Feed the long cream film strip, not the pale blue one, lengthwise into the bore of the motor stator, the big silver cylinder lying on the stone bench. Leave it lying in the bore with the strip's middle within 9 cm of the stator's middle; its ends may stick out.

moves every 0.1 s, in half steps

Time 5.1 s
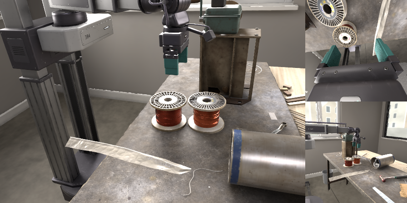C529 R515574427500600500463500407094e498526444

R500500500500500500494
R487500501500500497500
R469500501500498494500
R441500499502496490500
R412498498502494485500
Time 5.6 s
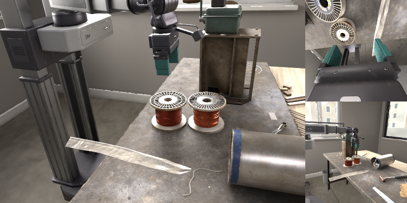C529 R507574427506600501465503406088e490526445

R397498496501494483500
R391496492498496483500
R393496488497498481500
R393494485495500483500
R391494482492504483500
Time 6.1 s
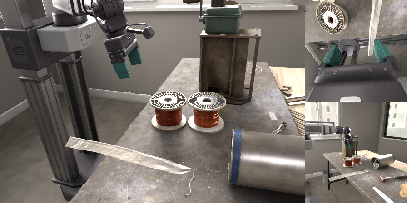C529 R478573425523597499468506405088e458526447

R392492478491506484500
R388492474490508485500
R387492467488508487500
R401492470488508489500
R426494477491508492500
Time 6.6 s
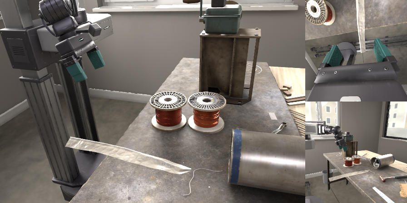C529 R450571418535593487463502407088e429526449

R457496485493506495500
hold
R497500497
hold
hold
R501504499
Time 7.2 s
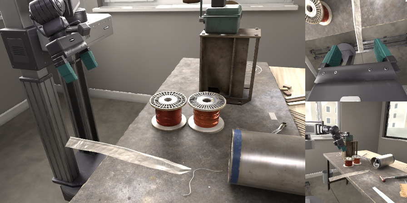C529 R446571417536592485461500408088e424526449

R501510499e501510499
R500520500e500520500
R500530500e500530500
R500542500e500540500
R500550500e503544500
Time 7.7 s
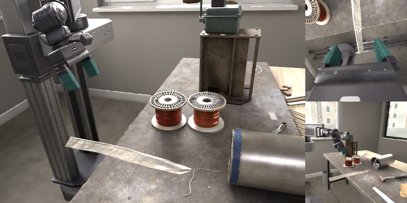C529 R446578417536592485461500408088e425532449

R500558500e504546499
R500556500e504544499
R500556500e501546499
R500558500e501544499
R500558500e501546499
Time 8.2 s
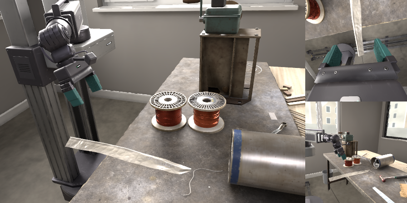C529 R446591417535593485461500408088e425545449

R500556500e500544500
R499556501e500546500
R500554500e500544500
R500558500e501544499
R500556500e501544499
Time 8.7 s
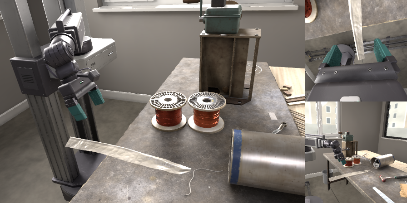C529 R446603417535593485461500408088e425557449

R500554500e500544500
R500556500e500546500
R500556500e500546500
R500558500e501544499
R500556500e501544499
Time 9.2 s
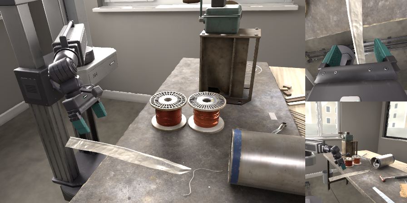C529 R446616417535593485461500408088e425569449

R500556500e500546500
R500554500e500546500
R500548500e499544501
R500538500e497540503
R500524500e499524501
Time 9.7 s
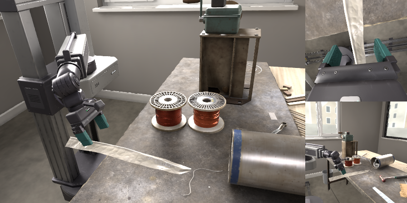C529 R446627417536592485461500408088e425582449

hold
hold
hold
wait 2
R500510500e500510500
R500526500e500526500
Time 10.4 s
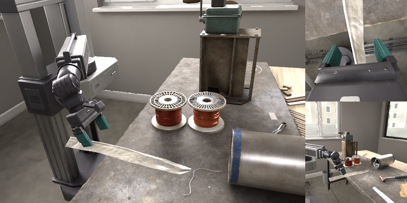C529 R446628417536592485461500408088e425583449

R500542500e500540500
R500552500e501546499
R500554500e501546499
R500550500e500544500
R500540500e499540501
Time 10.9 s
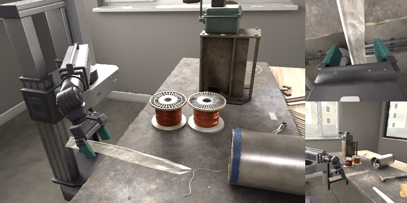C529 R446640417536592485461500408088e425595449

hold
hold
hold
R500500500500500500460
R500500500500500500460
R500500500500500500460
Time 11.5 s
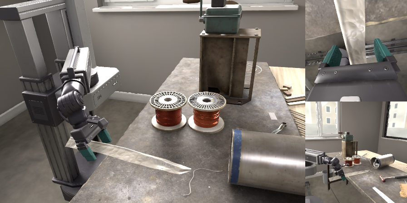C529 R446642417536592485461500408088e425598449

hold
hold
R500500500500500500460
R500500500500500500460
R500500500500500500461
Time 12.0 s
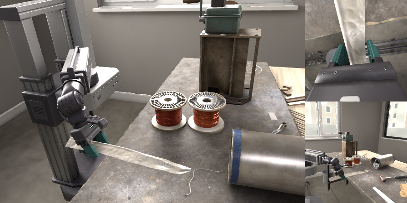C529 R446642417536592485461500408050e425598449

hold
hold
hold
hold
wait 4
R500496500
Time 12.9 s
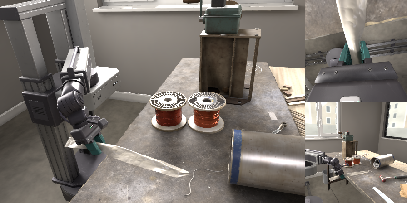C529 R446642417536592485461500408025e425598449

R500484500e500484500
R500470500e500470500
R500460500e500460500
R500464500e500464500
R500478500e500476500
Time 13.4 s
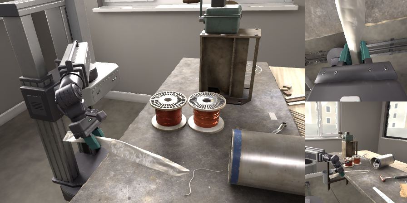C529 R446635417536592485461500408025e425590449

hold
R500500500
hold
hold
R500498500499500499500
R501494499497500494500
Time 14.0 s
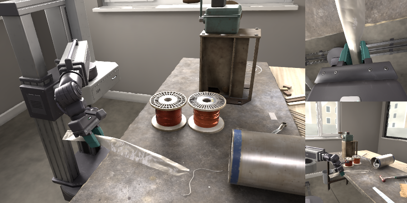C529 R446634417536592484461500408025e424589449

R507490493495498488500
R512488487495498486500
R520486480492494483500
R527484473494492481500
R531484469494490481500
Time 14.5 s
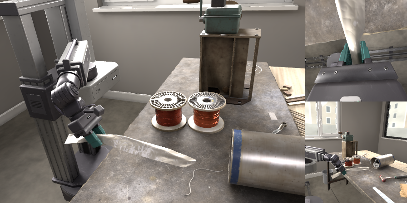C529 R450631413549585482465500406025e423589446

R532484466494490484500
R529488469495492488500
R526492472499492493500
R520498480499494496500
R512500487499496499500
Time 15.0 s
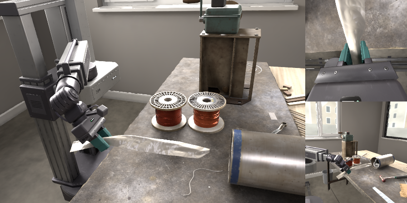C529 R458628405558580483472500404025e425589438

R506500495500498500500
R503498497
hold
hold
R506500497
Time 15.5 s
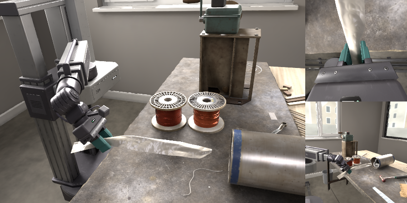C529 R458628404558580484473500404025e426589437

R514500495
R529500490
R540500488
R553500485499500499500
R561498481
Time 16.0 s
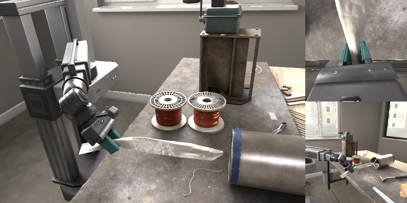C529 R467628401558580484473500404025e433589434

R569498478
R576498477
R579500478
R581500476
R578500476
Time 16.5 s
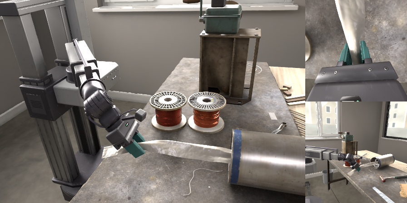C529 R487628395558580483473500404025e450589427

R578500476
R578500476
R578500476
R579500478
R578500476
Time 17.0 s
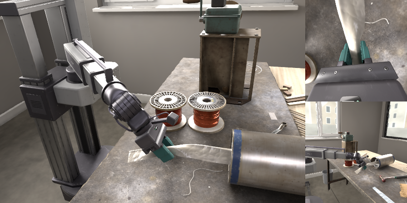C529 R508628388558580483473500404025e468589419

R578498476
R578500476
R576500477
R576500477
R574500477
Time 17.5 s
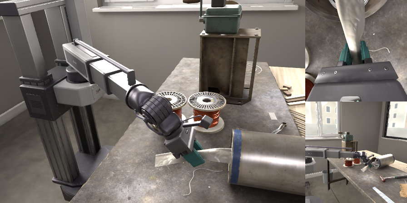C529 R529628382558580483473500404025e487589411

R568500480
R558500483
R549500486500500500500
R536502489
R527502492501500501500
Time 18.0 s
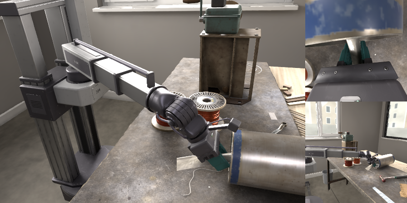C529 R543628377558580484473500404025e500589406

R517502495
R510500496
R504502499
R501502499500500500500
hold
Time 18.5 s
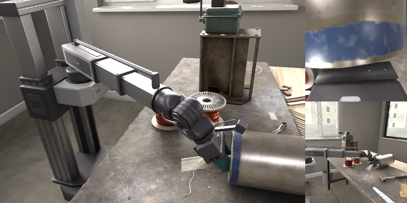C529 R546629376557580484473500404025e503590404

hold
hold
hold
hold
hold
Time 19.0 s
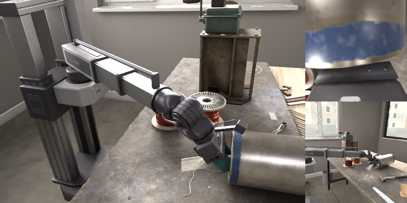C529 R546629376557580484473500404025e503590404

hold
R500500500500500503535
hold
R501498501500500500500
hold
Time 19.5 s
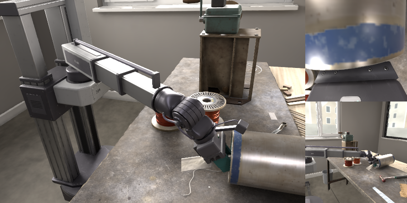C529 R546629376556581484473500404028e504589404

R500500500
hold
hold
hold
hold
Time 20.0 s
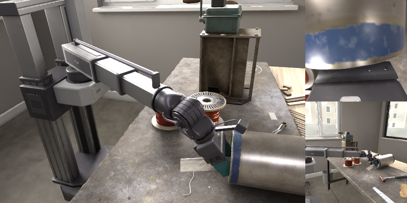C529 R546629376556581484473500404060e503589404

hold
R494498503499500499512
R481496506499500496500
R464492511498500491500
R448488514498500489500
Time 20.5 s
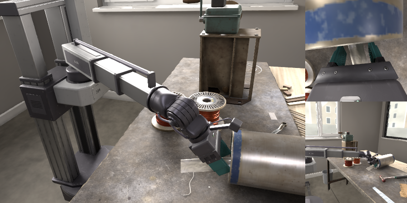C529 R542628378559579483473500404060e499589406

R432482520495500486500
R416478526494500481500
R408474529494500478500
R405474529494500478500
R412474525495500480500
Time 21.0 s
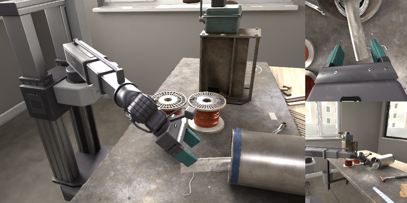C529 R520622385571567479473500404072e473589416

R424478523495500483500
R441482518496500487500
R458486513498500491500
R474492507499500493500
hold
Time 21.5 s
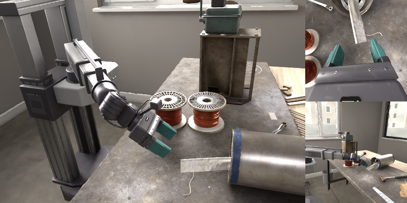C529 R506618389578558478473500404072e458589423

R497500500
hold
hold
hold
hold
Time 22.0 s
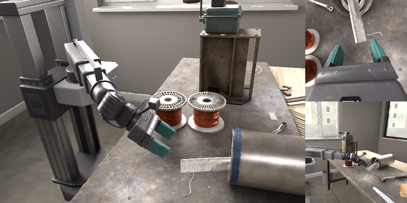C529 R505617389579558478473500404072e457589423

hold
hold
hold
hold
hold
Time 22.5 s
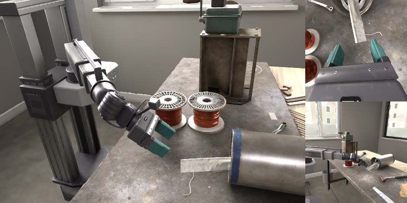C529 R505617389578558478473500404072e457589423

done
